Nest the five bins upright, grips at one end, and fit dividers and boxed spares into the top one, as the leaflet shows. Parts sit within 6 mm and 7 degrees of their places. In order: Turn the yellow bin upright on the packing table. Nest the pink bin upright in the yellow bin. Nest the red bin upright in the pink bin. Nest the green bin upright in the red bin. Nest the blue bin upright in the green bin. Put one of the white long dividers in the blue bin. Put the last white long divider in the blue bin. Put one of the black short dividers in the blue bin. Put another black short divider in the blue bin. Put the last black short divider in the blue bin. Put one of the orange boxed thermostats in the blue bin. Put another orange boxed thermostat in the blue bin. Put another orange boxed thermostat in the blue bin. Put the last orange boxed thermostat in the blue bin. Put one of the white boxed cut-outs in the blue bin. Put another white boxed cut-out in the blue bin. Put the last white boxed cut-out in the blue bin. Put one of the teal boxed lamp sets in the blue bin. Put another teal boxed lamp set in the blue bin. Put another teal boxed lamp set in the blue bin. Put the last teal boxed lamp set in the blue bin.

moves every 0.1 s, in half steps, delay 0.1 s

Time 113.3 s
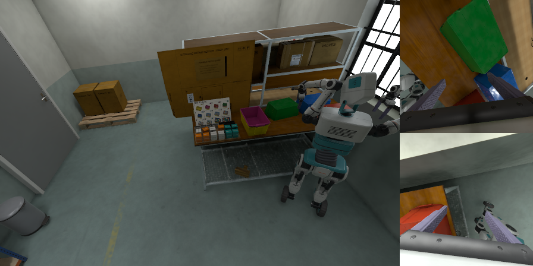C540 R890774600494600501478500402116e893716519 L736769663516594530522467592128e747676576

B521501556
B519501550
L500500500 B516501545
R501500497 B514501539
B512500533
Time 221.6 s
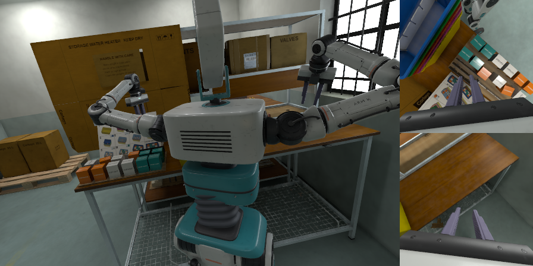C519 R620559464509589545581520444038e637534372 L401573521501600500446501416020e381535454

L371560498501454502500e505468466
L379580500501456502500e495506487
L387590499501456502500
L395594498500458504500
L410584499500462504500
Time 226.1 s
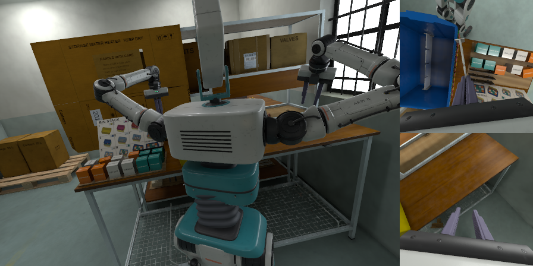C519 R620559464509589544580520444038e637534372 L436566519498600500408498460002e395511458

L617502499499528496500e556472543
L596504501499522496500
L565512502500514496500
L534518500500508496500
L513514501
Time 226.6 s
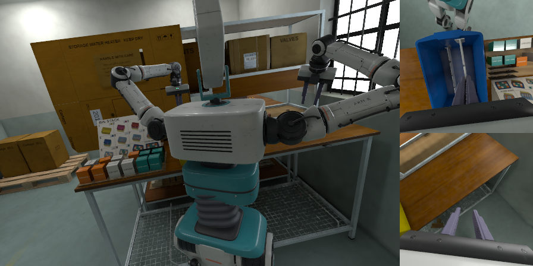C519 R620559464509589544580520444038e637534372 L464567519498600500401498483002e410502468

hold
L501500502
hold
L500502500
L498522501
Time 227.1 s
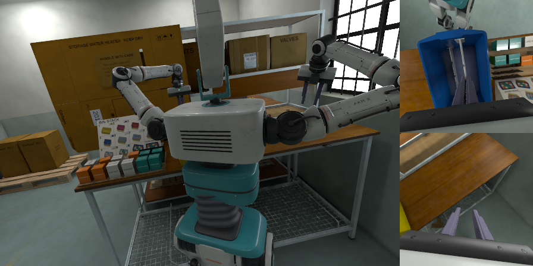C519 R620559464509589544580520444038e637534372 L466569519500600500401500485002e410502469

L496546500
L498572501502498499500
L498588501
L498592501
L500588500
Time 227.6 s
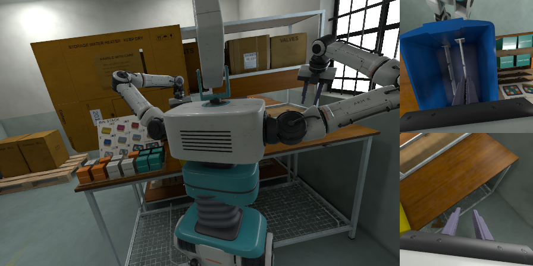C519 R620559464509589544580520444038e637534372 L465586519499600501401500484002e408506472

L500568500
L500546500
L500530500
L500524500
L500514500
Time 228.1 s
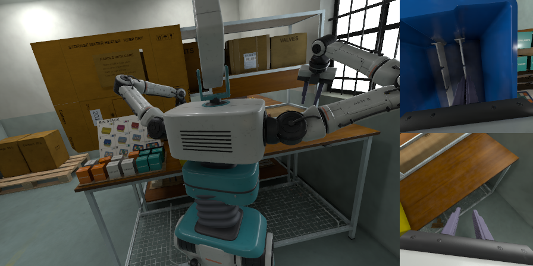C519 R620559464509589544580520444038e637534372 L465602519500600501401500484002e407511477

hold
hold
L500498500500500500512
hold
hold
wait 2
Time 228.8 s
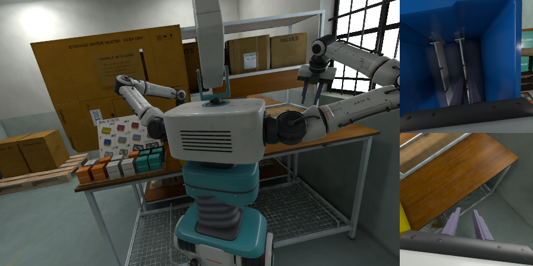C519 R620559464509589544580520444038e637534372 L465603519500600501401500484014e407511477

hold
L500498500
L500478500
L500454500
L500422500
L498398501500500500506
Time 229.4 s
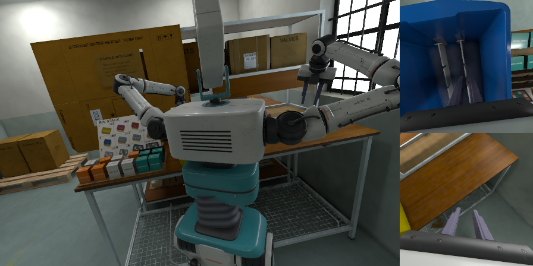C519 R620559464509589544580520444038e637534372 L465595519500600501401500484014e407510475

L481390501500490500500
L455400500498476501500
L410440499498454501500e459506451
L368482502498434501500e437530444
L349504502498424501500e431546445
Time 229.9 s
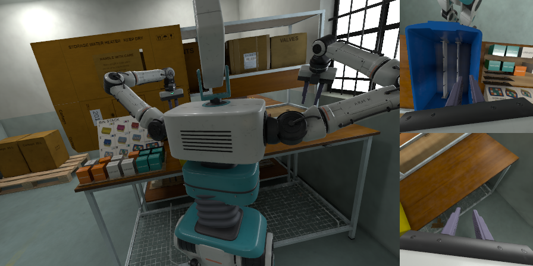C519 R620559464509589545580520444038e637534372 L451572519500600501409501459020e402507465

L351516500498420501500e439548446
L366546500499418503500e452546452
L383582501499416503500e466536459
L404606501499420503500
L425616500499428503500
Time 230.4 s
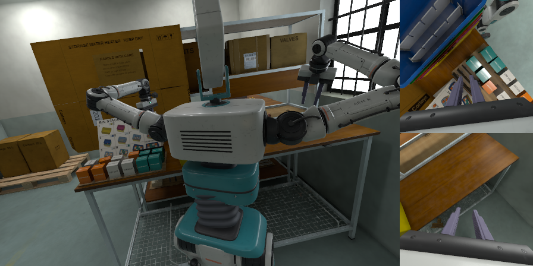C519 R620559464509589545581520444038e637535372 L415584520501600501464501407020e386520451

L444604499499440503500
L455584500499452503500
L468558501501466502500
L480536499501478502500
L491518499
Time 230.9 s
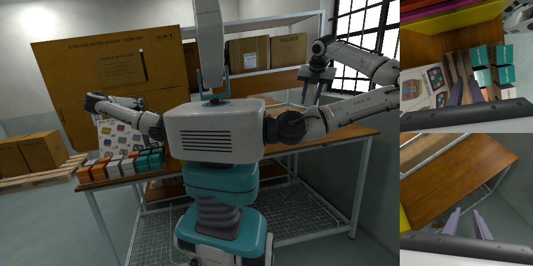C519 R620559464509589544580520444038e637534372 L402607520501600500510500400020e383524449

hold
hold
hold
L487500499500496500500
L475500496500492500500
L475500494500490500500
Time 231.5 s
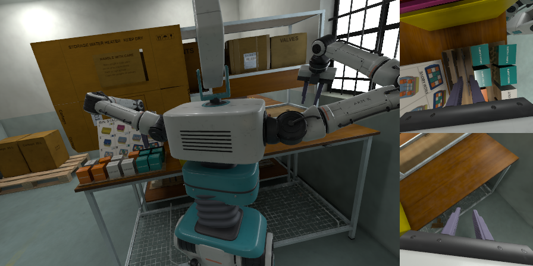C519 R620559464509589544580520444038e637534372 L400609520500600500513500401020e383523448

L479500495500492500500
L486500497
hold
hold
hold
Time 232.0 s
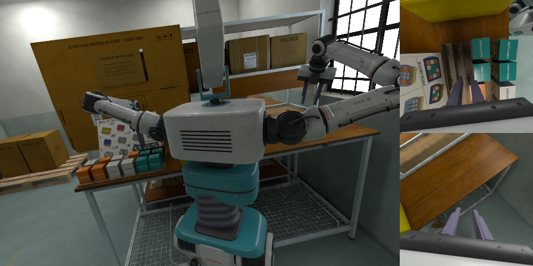C519 R620559464509589544581520444038e637534372 L395609519500600500519500402020e383523447

L490500519500504500500
L477500536500508500500
L475502541500508500500
L477502536500508500500
L487500522
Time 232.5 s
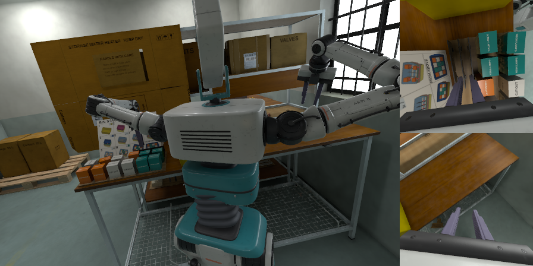C519 R620559464509589544581520444038e637534372 L391609526500600500513500401020e383527452

hold
L500500500501500502500
hold
L499500503
L489500517500498500500
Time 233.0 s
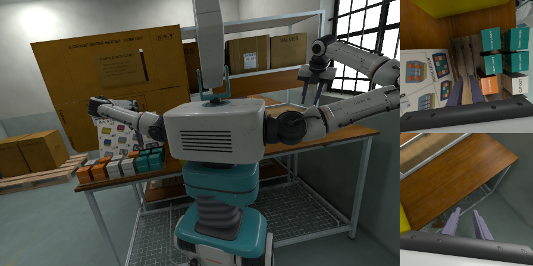C519 R620559464509589544580520444038e637534372 L390609528500600500512500401020e383529454

L477500530
L475500535500498500500
L479500531
L487500517501498502500
hold
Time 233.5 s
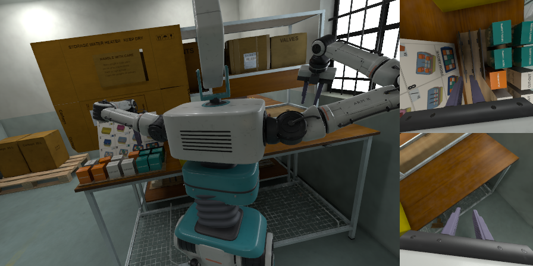C519 R620559464509589544581520444038e637534372 L385609535500600500514500401020e383535460

hold
hold
L510500486500502500500
L519500470
L521498465502502499500
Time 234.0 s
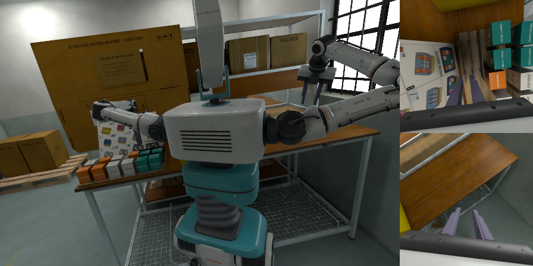C519 R620559464509589544581520444038e637534372 L386609533499600500513500401020e383534459

L518500468499504498500
L510502481
hold
hold
hold
L502516499
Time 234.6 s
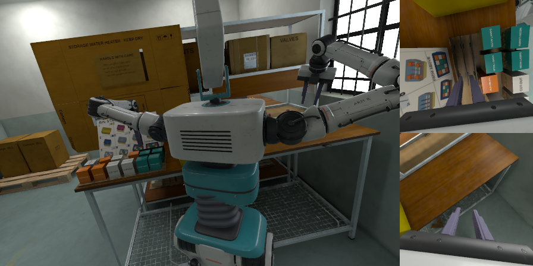C519 R620559464509589544580520444038e637534372 L389609528500600500511500401020e382529454

L502534499
L500546500
L500550500
L500546500
L500536500502500499492
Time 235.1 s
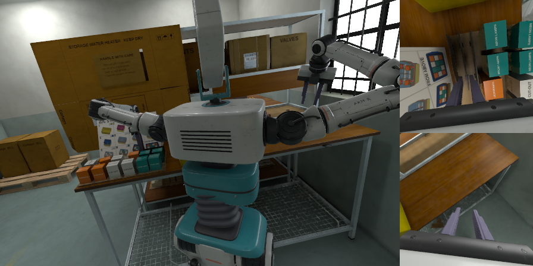C519 R620559464509589544581520444038e637534372 L389618528500600499511499401020e382532455

L500520500
hold
hold
L500498500501500502494
hold
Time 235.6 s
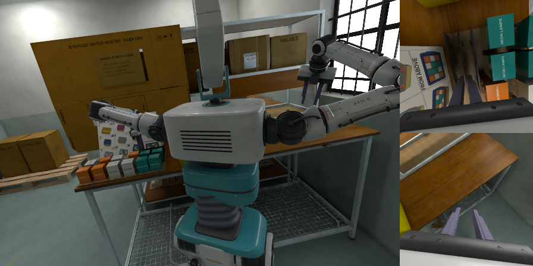C519 R620559464509589544580520444038e637534372 L389623528500600500511500401012e382533456

L500500500500500500497
hold
L500498500
L500480500
L500456500500500500497
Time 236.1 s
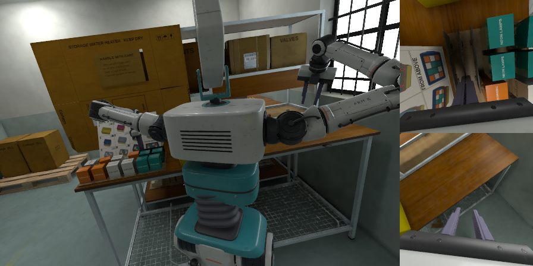C519 R620559464509589544580520444038e637534372 L389623527500600500512500401003e382533456

L501428502
L503406501
L515392499
L531384497
L548382497500498500500
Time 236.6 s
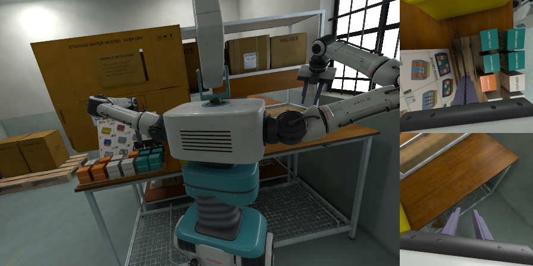C519 R620559464509589544580520444038e637534372 L390602528500600501512501401002e383527453

L561380499e526452507
L568380498497498499500e536442512
L576386498e543440514
L598416500e546444515
L619448499501498497500e549448516
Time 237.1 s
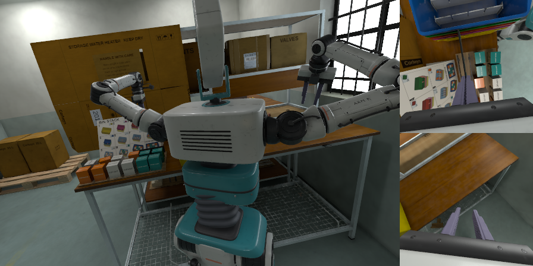C519 R620559464509589544580520444038e637534372 L408568527499600500513500401002e392513455

L632476498
L640494497
L642502499e545480541
L640502499501498497500e541496553
L634504500e542504561
